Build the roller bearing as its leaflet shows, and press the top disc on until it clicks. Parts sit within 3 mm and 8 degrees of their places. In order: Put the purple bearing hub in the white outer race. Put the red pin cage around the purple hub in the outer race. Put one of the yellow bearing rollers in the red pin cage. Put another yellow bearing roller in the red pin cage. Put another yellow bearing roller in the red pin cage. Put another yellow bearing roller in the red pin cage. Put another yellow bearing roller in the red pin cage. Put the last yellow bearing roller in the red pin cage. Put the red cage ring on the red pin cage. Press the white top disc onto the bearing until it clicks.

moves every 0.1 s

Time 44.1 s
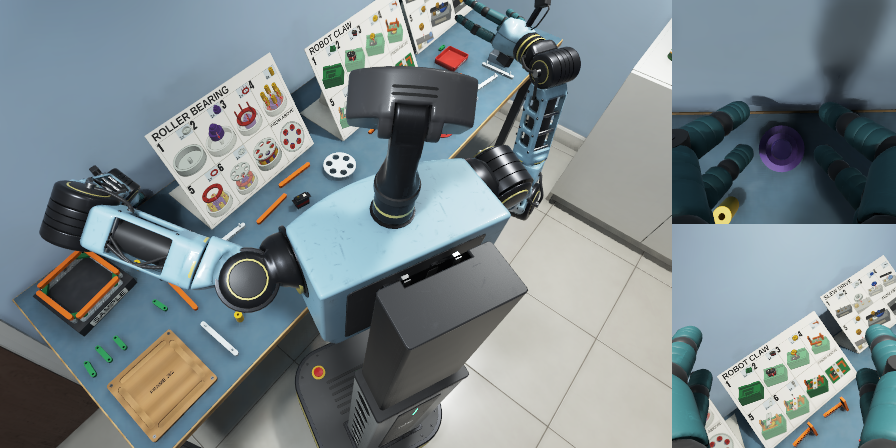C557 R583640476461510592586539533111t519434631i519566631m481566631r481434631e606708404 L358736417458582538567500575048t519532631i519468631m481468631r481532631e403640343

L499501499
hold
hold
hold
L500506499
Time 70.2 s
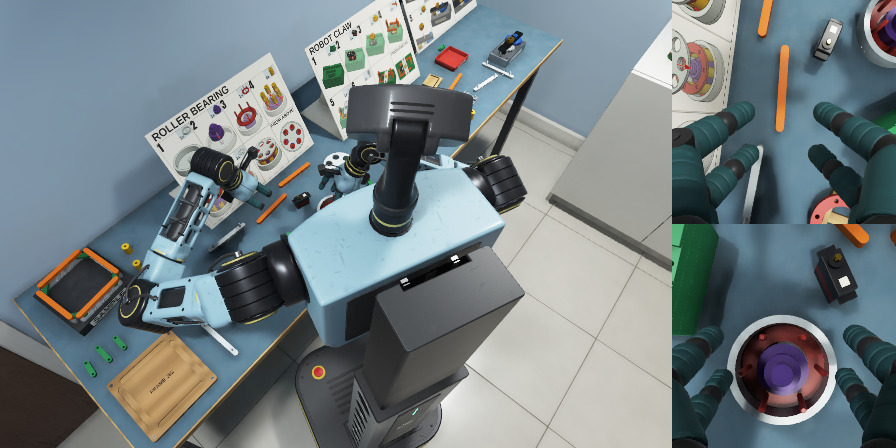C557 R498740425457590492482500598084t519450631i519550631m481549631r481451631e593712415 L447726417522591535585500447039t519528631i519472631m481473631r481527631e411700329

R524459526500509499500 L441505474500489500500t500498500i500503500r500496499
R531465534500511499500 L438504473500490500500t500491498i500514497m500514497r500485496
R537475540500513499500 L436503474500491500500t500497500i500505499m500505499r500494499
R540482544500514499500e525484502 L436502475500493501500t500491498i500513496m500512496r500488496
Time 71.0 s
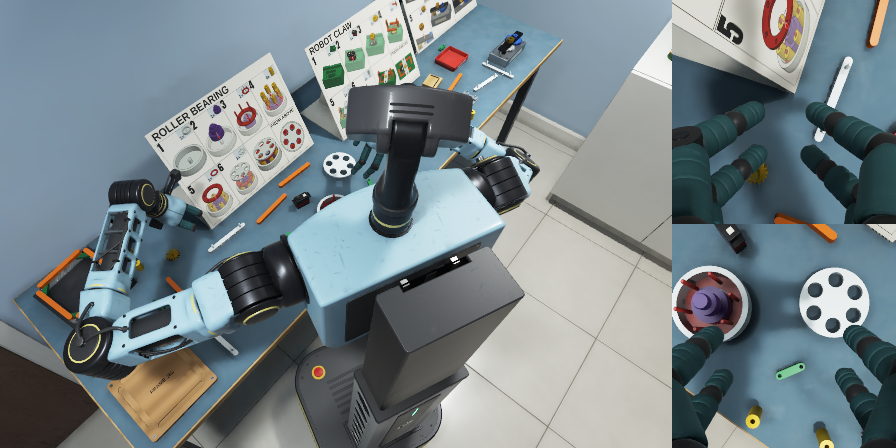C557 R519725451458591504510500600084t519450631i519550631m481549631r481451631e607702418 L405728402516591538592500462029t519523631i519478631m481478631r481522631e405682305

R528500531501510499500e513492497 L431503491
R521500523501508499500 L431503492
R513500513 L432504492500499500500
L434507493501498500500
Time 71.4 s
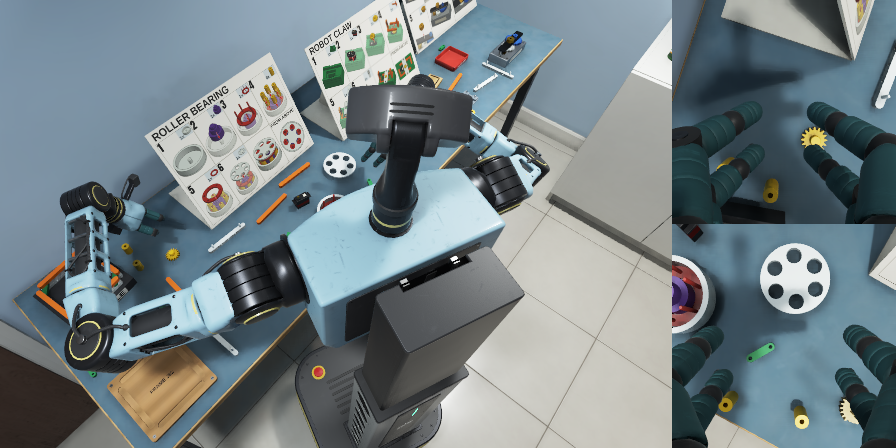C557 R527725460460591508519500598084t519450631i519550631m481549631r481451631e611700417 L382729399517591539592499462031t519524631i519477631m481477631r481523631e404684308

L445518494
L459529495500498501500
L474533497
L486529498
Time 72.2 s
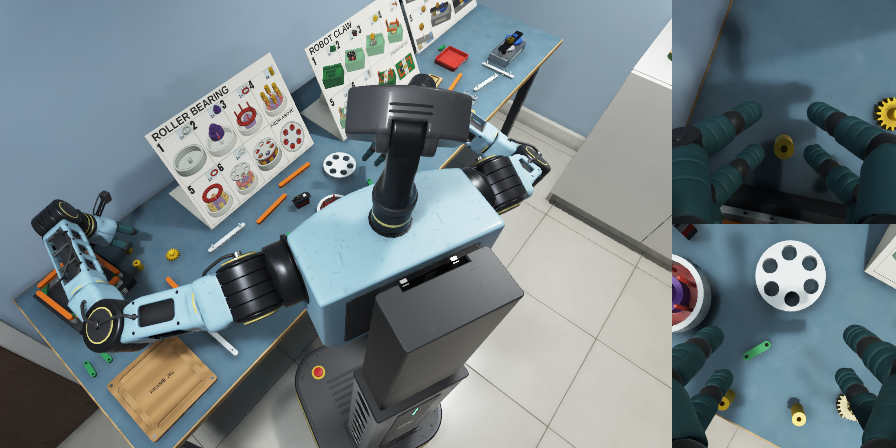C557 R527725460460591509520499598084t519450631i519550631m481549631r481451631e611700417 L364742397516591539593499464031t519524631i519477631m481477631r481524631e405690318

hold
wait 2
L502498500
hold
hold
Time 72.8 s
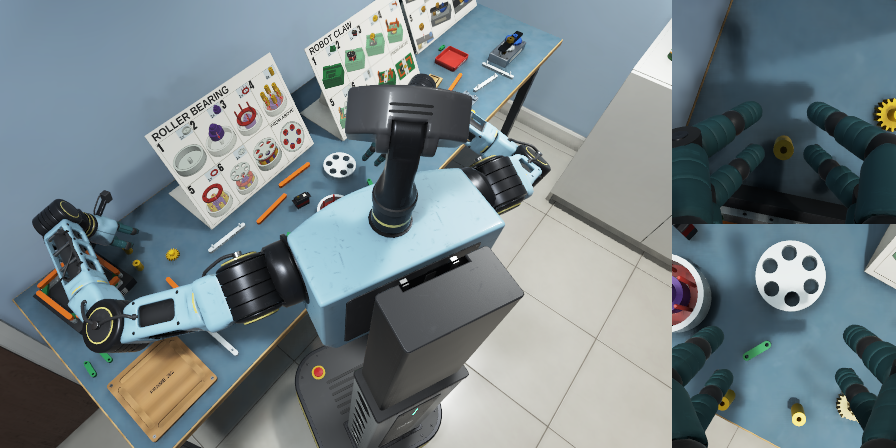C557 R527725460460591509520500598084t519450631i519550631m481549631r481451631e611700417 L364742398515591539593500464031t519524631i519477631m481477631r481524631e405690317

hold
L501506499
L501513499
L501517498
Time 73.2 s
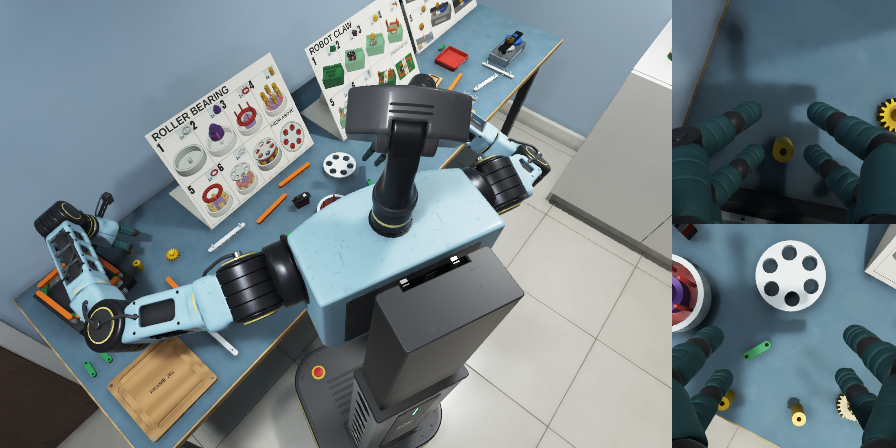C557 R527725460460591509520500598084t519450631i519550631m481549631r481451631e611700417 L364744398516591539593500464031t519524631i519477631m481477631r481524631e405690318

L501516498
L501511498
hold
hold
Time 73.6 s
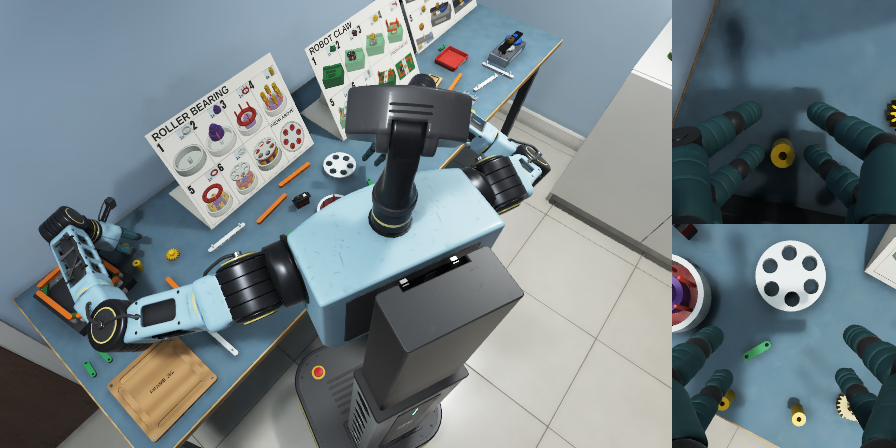C557 R527725460460591509520500598084t519450631i519550631m481549631r481451631e611700417 L364748397516591539593500464031t519524631i519477631m481477631r481524631e406692318

hold
hold
Lt500519501i500487501m500508501r500493501
Lt500528501i500485502m500514496r500486496
Lt500522501i500485501m500514496r500486496
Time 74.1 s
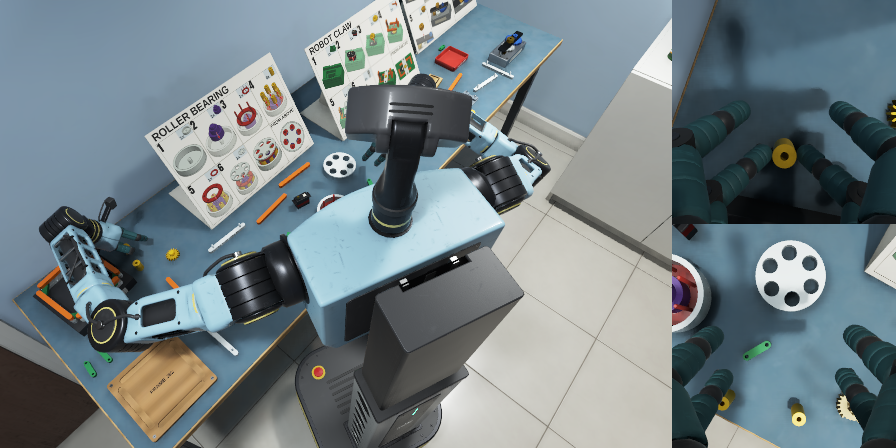C557 R527725460460591509520500598084t519450631i519550631m481549631r481451631e611700417 L364748397515591539593500464063t519545632i519466633m481485630r481516630e406692318

Lt500514501i500485500m500514495r500486495
Lt500511500i500487499m500514494r500486494
Lt500511499
Lt500511498i500493500
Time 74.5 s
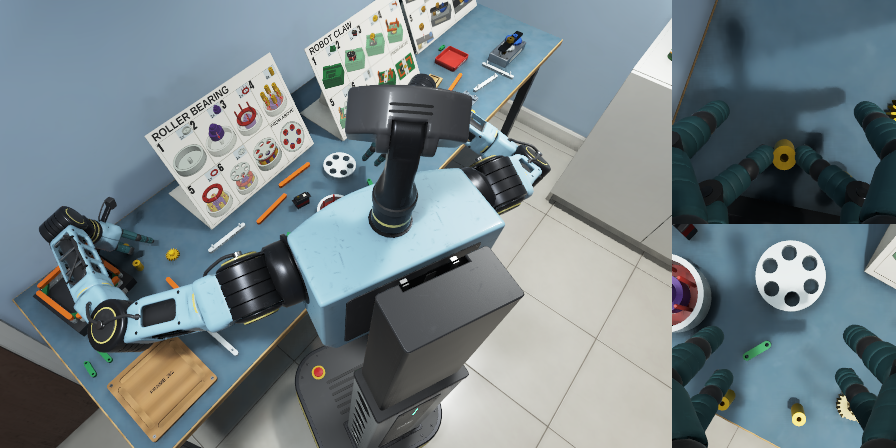C557 R527725460460591509520500598084t519450631i519550631m481549631r481451631e611700417 L364748397515591539593500464088t519558633i519453632m481485630r481515630e406692318

Lt500508499i500495501
Lt500505499i500496500
Li500495501
hold
hold
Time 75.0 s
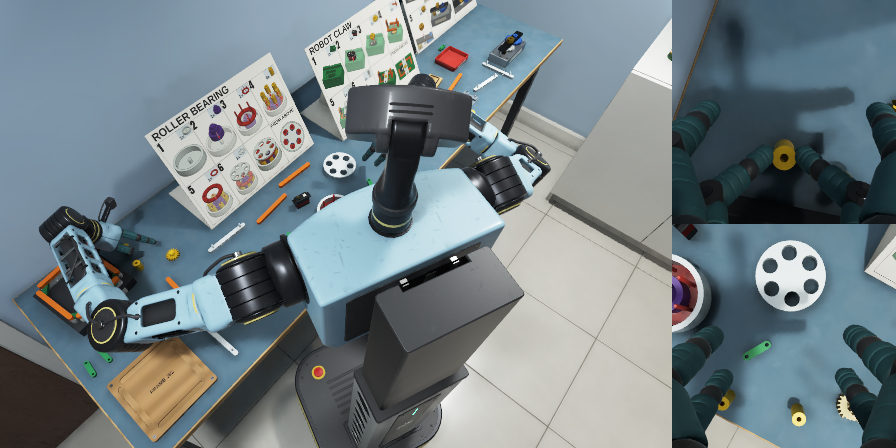C557 R527725460460591509520500598084t519450631i519550631m481549631r481451631e611700417 L364748397515591539593500464103t519566631i519446633m481485630r481515630e406692318

L503486500
L507472500
L516455500500501500500
L526445500
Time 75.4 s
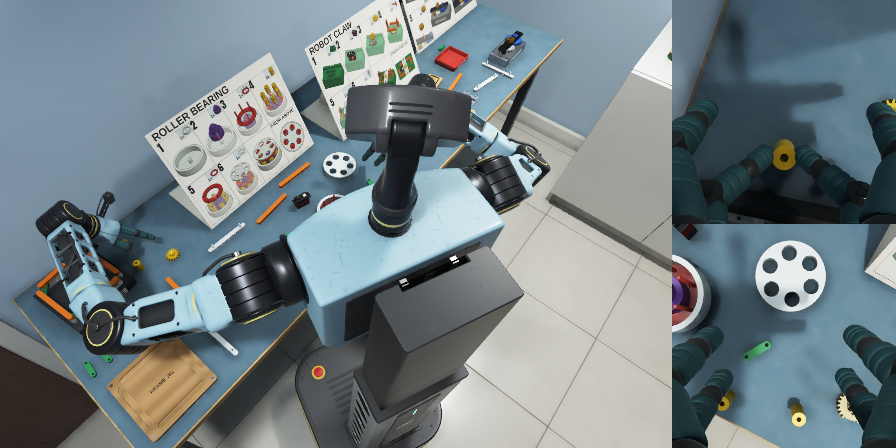C557 R527725460460591509520500598084t519450631i519550631m481549631r481451631e611700417 L365741397515591539593500464105t519566631i519445633m481485630r481515630e405689316

L540448501500502500500
L553457501500503500500
L564472502500504499500e498479476
L571483502500504499500e499481479
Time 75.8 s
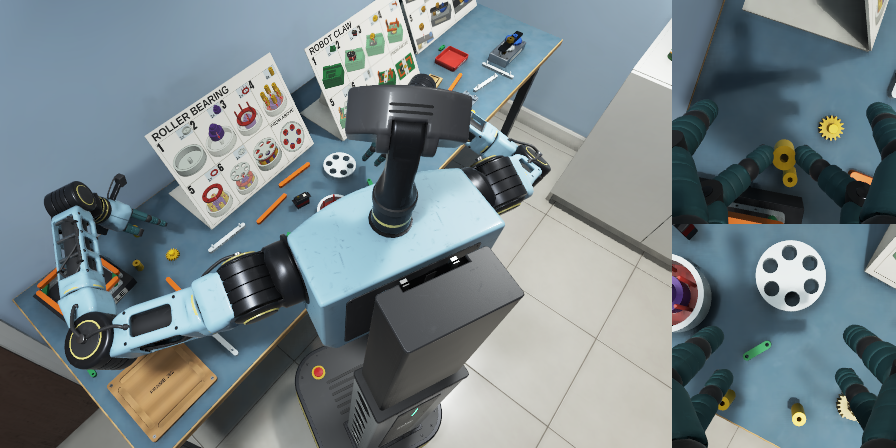C557 R527725460460591509520500598084t519450631i519550631m481549631r481451631e611700417 L380726398515591539592501462105t519566631i519445633m481485630r481515630e404682307

L574491502500504499500
L576494502500504498500
L576495503500504498500
L576496505500505498500
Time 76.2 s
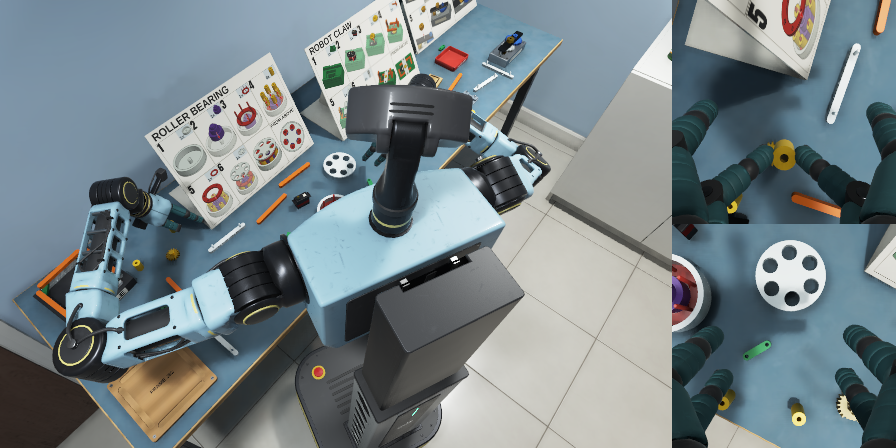C557 R527725460460591509520500598084t519450631i519550631m481549631r481451631e611700417 L404724400516591538591501458105t519566631i519445633m481485630r481515630e404678303

L574498511500506499500
L573500517501507499500
L572502522501508499500
L571502524501508499500
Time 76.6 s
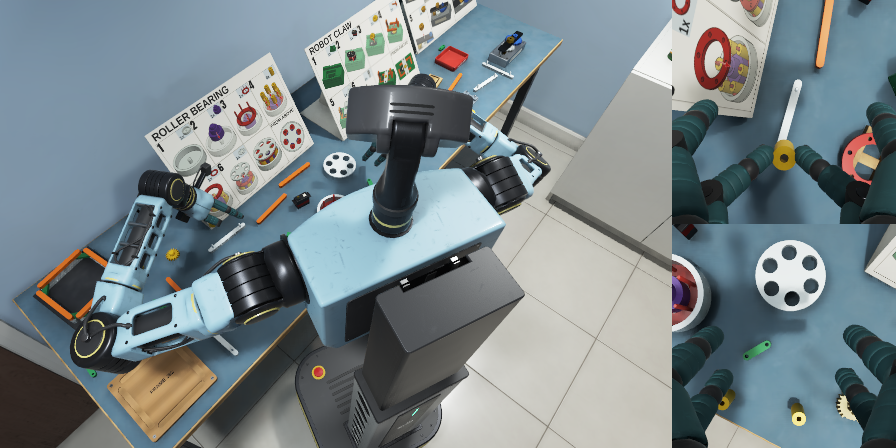C557 R527725460460591509520499598084t519450631i519550631m481549631r481451631e611700417 L428724405520591537588500452105t519566631i519445633m481485630r481515630e405687310

L571502524500509499500
L571502523500509499500
L572501521501510500500
L572501518501510500500
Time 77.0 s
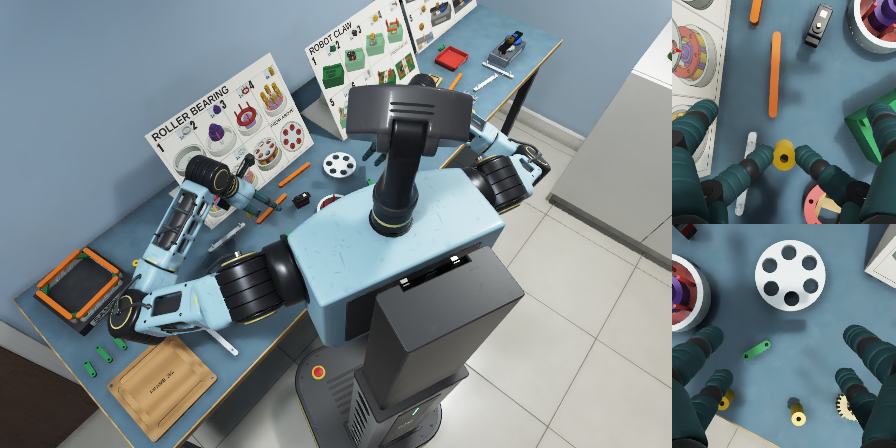C557 R527725460460591509520499598084t519450631i519550631m481549631r481451631e611700417 L451725413524591534583500444105t519566631i519445633m481485630r481515630e411699327

L573500515501511500500
L573499514501511499500
L573499513501512499500
L571501512500513499500
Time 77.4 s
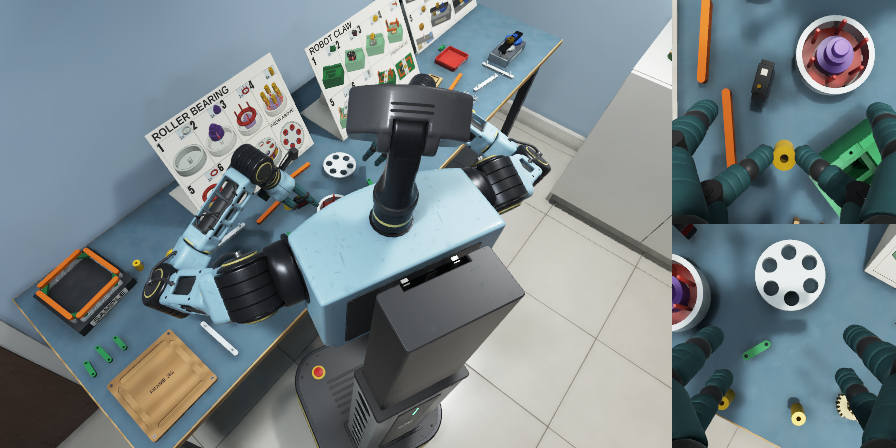C557 R528725460460591509520499598084t519450631i519550631m481549631r481451631e611700417 L475725418528591531575500434105t519566631i519445633m481485630r481515630e420706344

L565509510500513500500
L555518509500512500500
L539524506501508499500
L523525503501505499500
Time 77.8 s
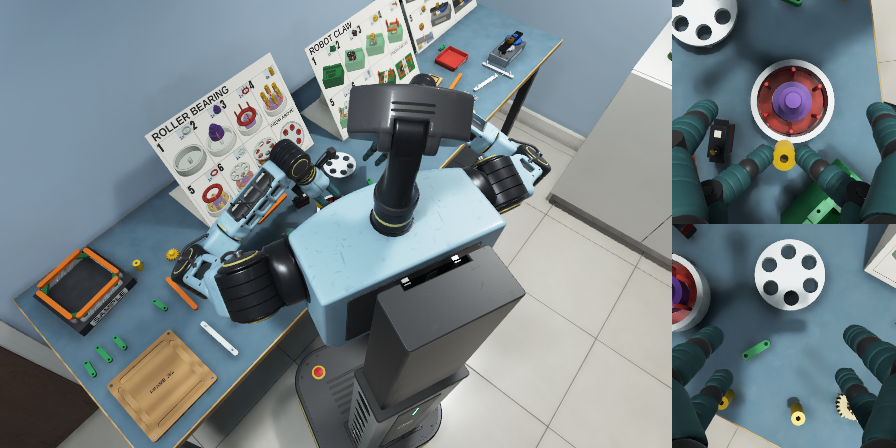C557 R528725460460591509520500598084t519450631i519550631m481549631r481451631e611700417 L494730422531591527565500424105t519566631i519445633m481485630r481515630e430709355

L510518500
hold
hold
R500499499
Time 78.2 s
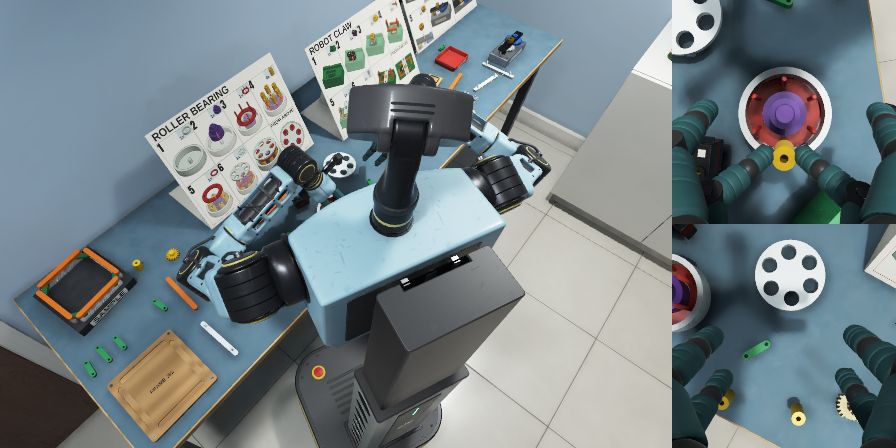C557 R528725460460591509520500598084t519450631i519550631m481549631r481451631e611700417 L497734422532591527564500423105t519566631i519445633m481485630r481515630e432711354

hold
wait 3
L498500498
hold
hold
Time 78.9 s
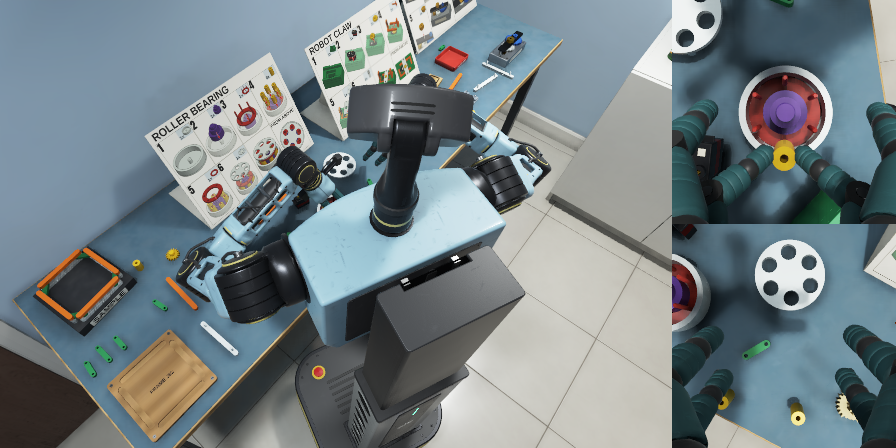C557 R528725460460591509520500598084t519450631i519550631m481549631r481451631e611699417 L497735422532591527564500423105t519566631i519445633m481485630r481515630e431711354

hold
hold
L500501499
L500503499
L500505499
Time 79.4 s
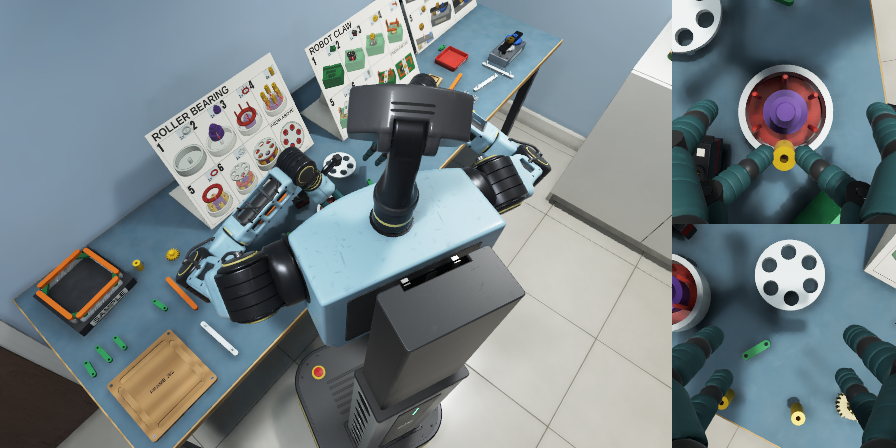C557 R528725460460591509520500598084t519450631i519550631m481549631r481451631e611699417 L497735422532591527564500423105t519566631i519445633m481485630r481515630e431711353

L500506499
L500506499
L500506499
L500506498
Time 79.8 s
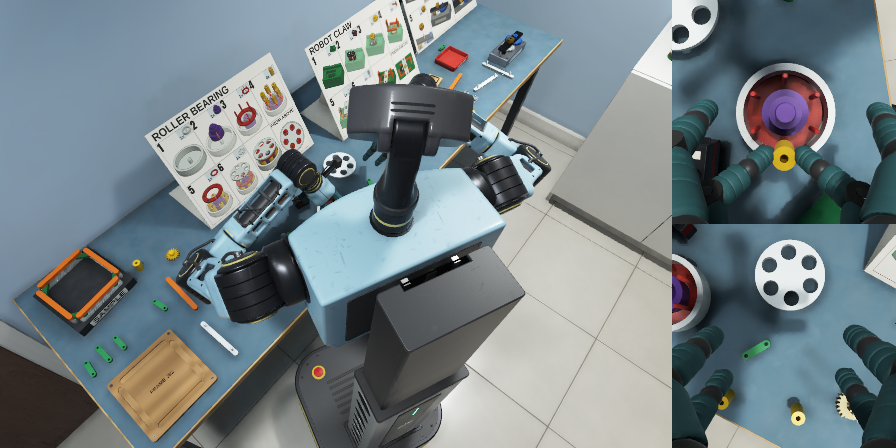C557 R528725460460591509520500598084t519450631i519550631m481549631r481451631e611699417 L497737422532591527564500423105t519566631i519445633m481485630r481515630e431711353

L500506498
L499507498
L499507499
L499506499
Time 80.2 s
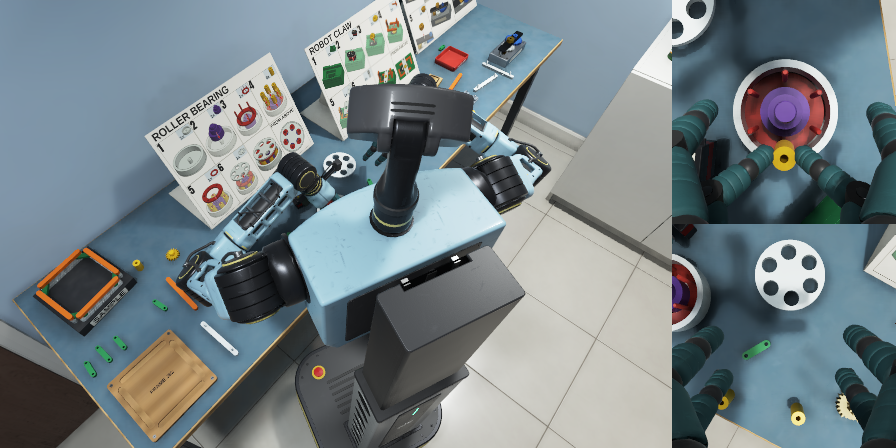C557 R528725460460591509520500598084t519450631i519550631m481549631r481451631e611699417 L497740422532591527564500423105t519566631i519445633m481485630r481515630e431712352

L500506499
L500506499
L500506499
L500506499
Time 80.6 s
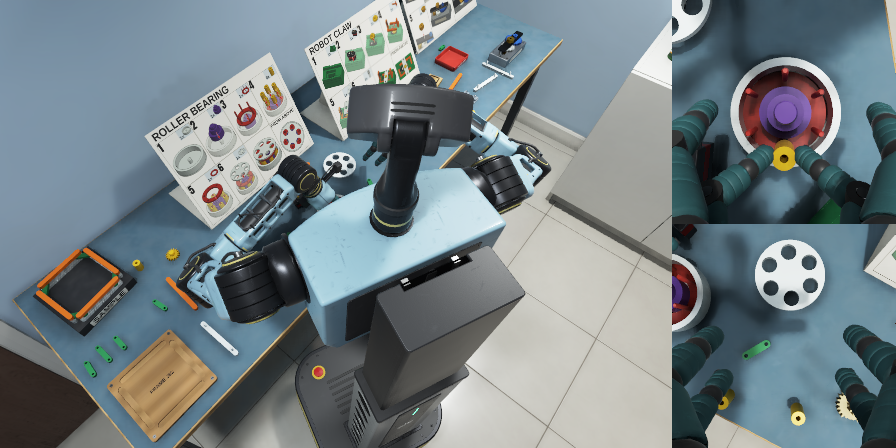C557 R528725460460591509520500598084t519450631i519550631m481549631r481451631e611699417 L497742422532591527564500423105t519566631i519445633m481485630r481515630e432712351

L500506498
L499507498
L499507499
L499507499
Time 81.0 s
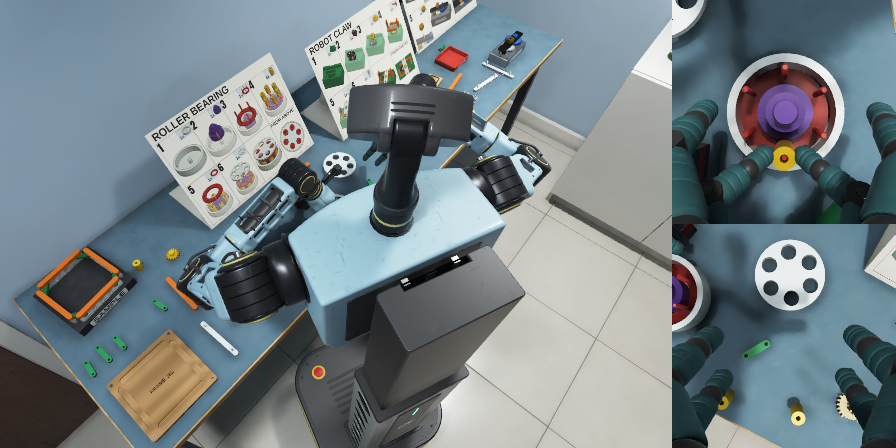C557 R528725460460591509520500598084t519450631i519550631m481549631r481451631e611699417 L497744422532591527564500423105t519566631i519445633m481485630r481515630e432713350

L500506499
L500505499
hold
hold
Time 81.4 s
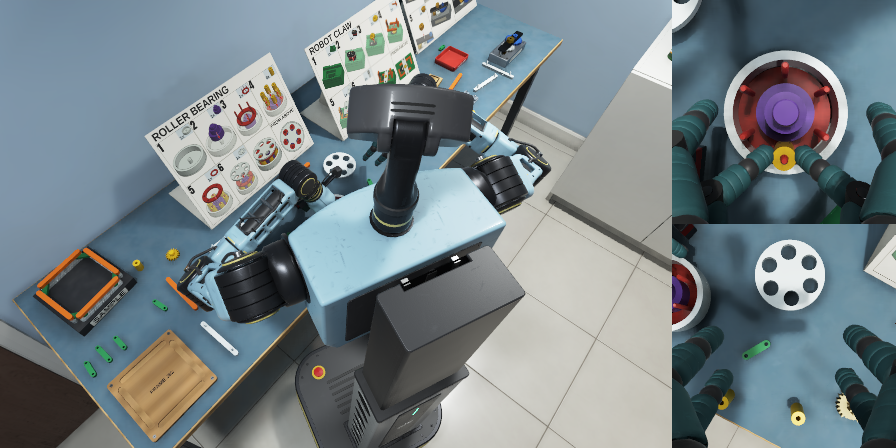C557 R528725460460591509520500598084t519450631i519550631m481549631r481451631e611699417 L497746422532591527564500423105t519566631i519445633m481485630r481515630e432713350

hold
Li500492498m500493500r500506500
Lm500492499r500508499
hold
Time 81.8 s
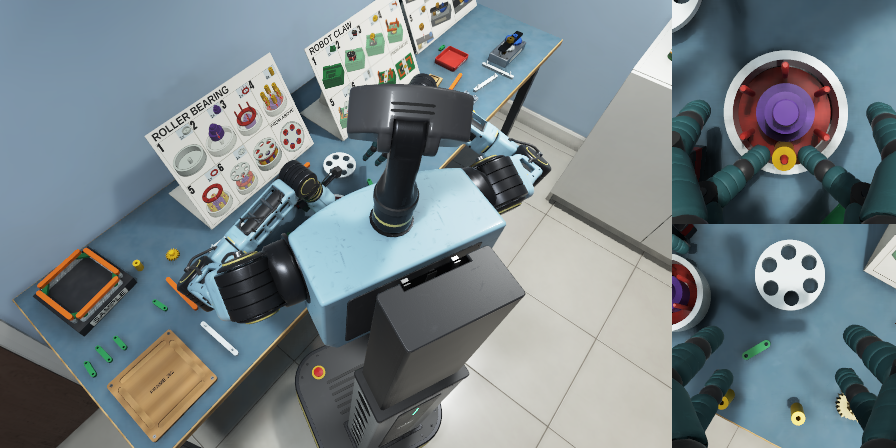C557 R528725460460591509520500598084t519450631i519550631m481549631r481451631e611699417 L497746422532591527564500423111t519566631i519439632m481480629r481520629e432713350

Li500495499m500494500r500506500
Li500496499m500499501r500501501
Lm500501502r500499502
hold
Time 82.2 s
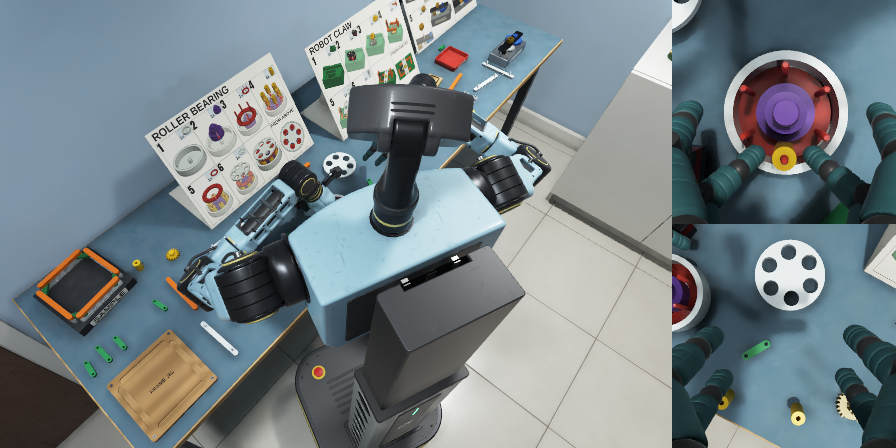C557 R528725460460591509520500598084t519450631i519550631m481549631r481451631e611699417 L497746422532591527564500423112t519566631i519435631m481478630r481523630e432713349

Lr500498501
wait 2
L498487498
L495475497500499500500
L485461495500497500500
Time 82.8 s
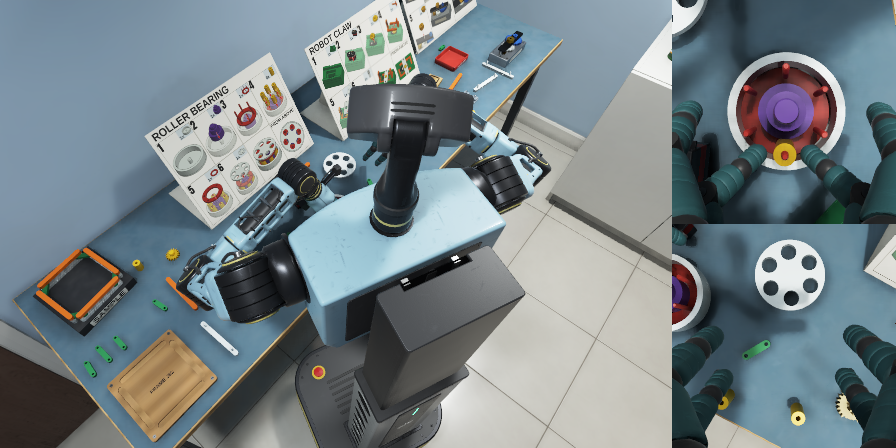C557 R528725460460591509520500598084t519450631i519550631m481549631r481451631e611699417 L497744422532591527564500423112t519566631i519434631m481479631r481521631e431713350

L473455491500496501500e481485501
L457463487499494501500e472484489
L445476484499493502500
L437489482499492502500
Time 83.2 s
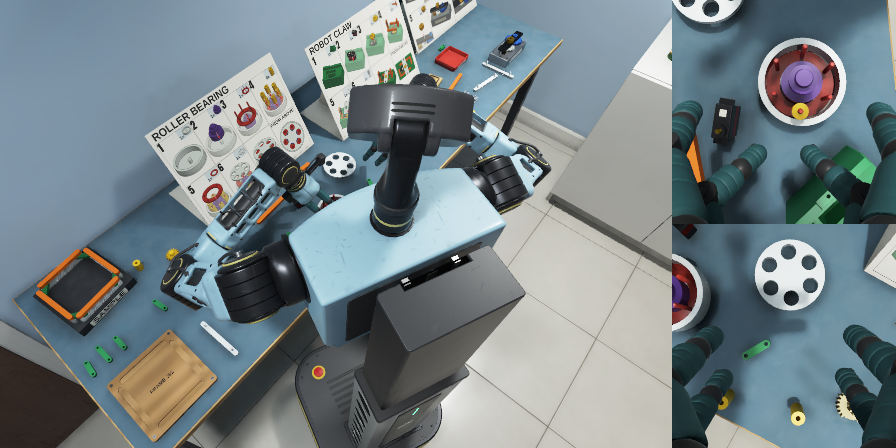C557 R528725460460591508520500598084t519450631i519550631m481549631r481451631e611700417 L485731419530591529569501427112t519566631i519434631m481479631r481521631e424708347

L434496481499493502500
L433499481498494503500
L433500480498494503500
L433500479498495503500
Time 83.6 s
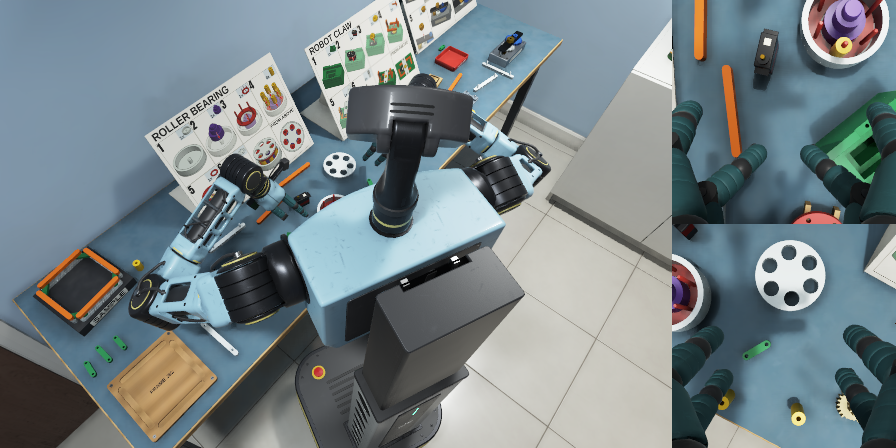C557 R528725460460591509520500598084t519450631i519550631m481549631r481451631e611700417 L463730413525592530574501433112t519566631i519434631m481479631r481521631e413703333

L434499477498495503500
L435498475497496503500
L436498473497497503500
L436497472497497503500
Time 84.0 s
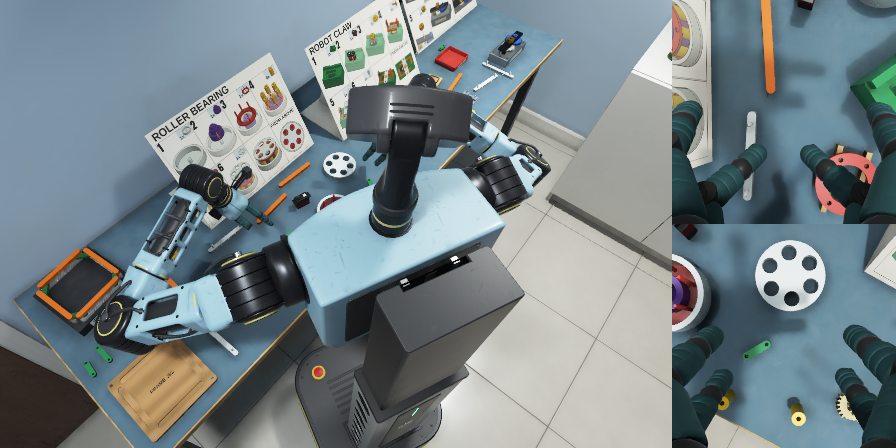C557 R528725460460591509520500598084t519450631i519550631m481549631r481451631e611700417 L444730406522593529577502436112t519566631i519434631m481479631r481521631e406693317

L436497472496497503500
L436497474496496503500
L436499476496496503500
L435500479497496502500
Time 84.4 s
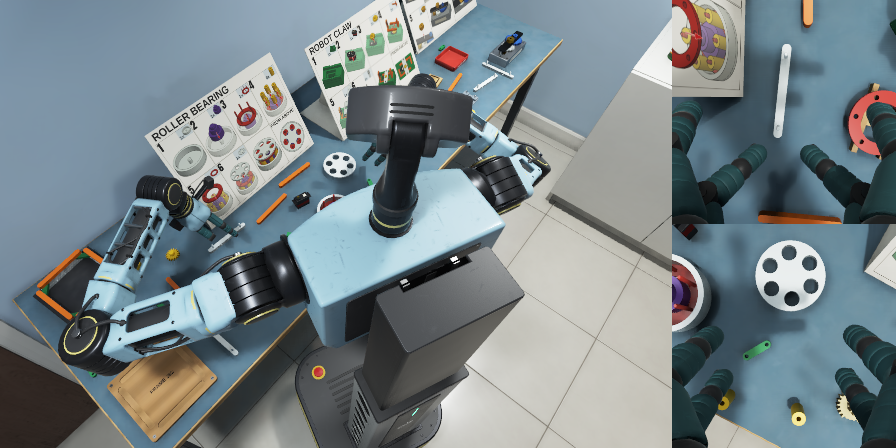C557 R527725460460591509520500598084t519450631i519550631m481549631r481451631e611700417 L420729396518595526580501439112t519566631i519434631m481479631r481521631e403679306

L434501482497497502500
L433502483497497502500
L433503484497496502500
L433503484498495502500
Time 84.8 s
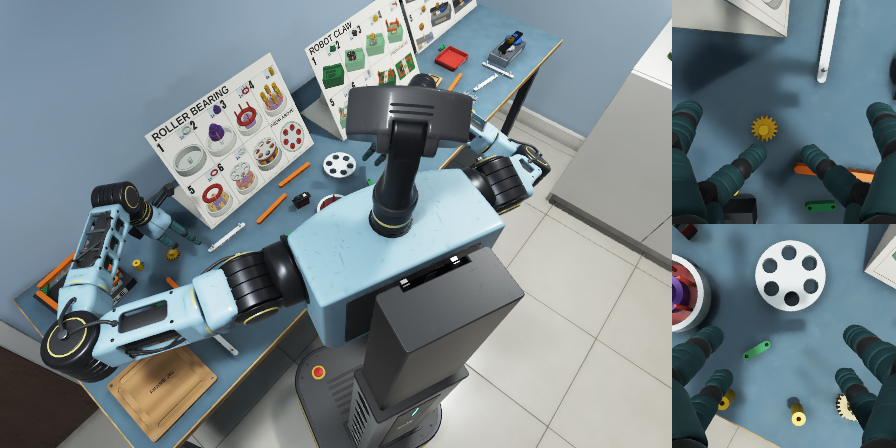C557 R527725460460591509520500598084t519450631i519550631m481549631r481451631e611700417 L401730391516596523581500442112t519566631i519434631m481479631r481521631e403672302

L436506484498494501500
L446517487498495501500
L460529490499496501500
L475533493499497501500
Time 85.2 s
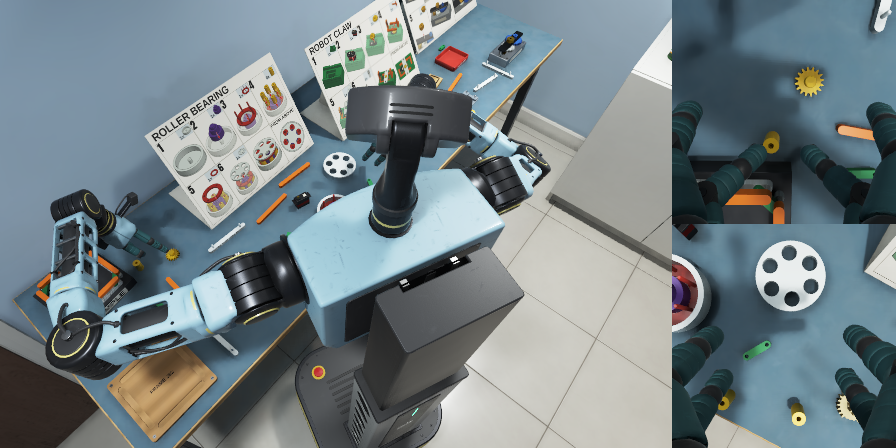C557 R527725460460591509520499598084t519450631i519550631m481549631r481451631e611700417 L380733386515596523585499447112t519566631i519434631m481479631r481521631e403675304

L486530496
L494520498
L499510499
hold
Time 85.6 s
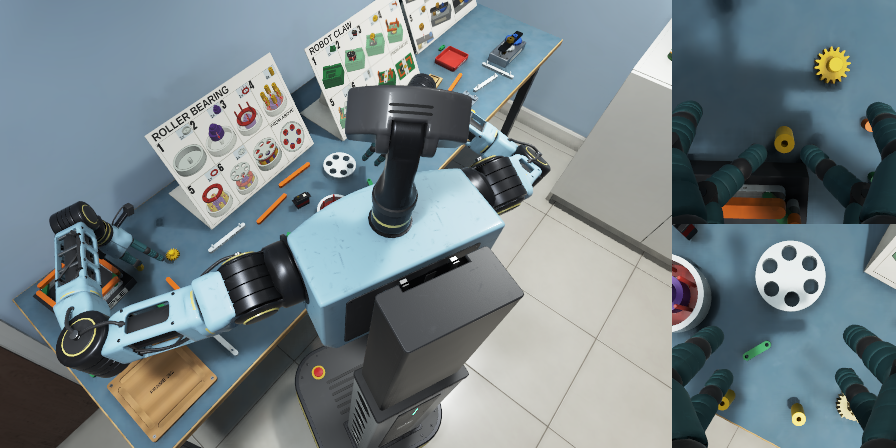C557 R527725460460591509520500598084t519450631i519550631m481549631r481451631e611700417 L375742385514596522586499448112t519566631i519434631m481479631r481521631e403680306

hold
hold
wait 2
L502499500
hold
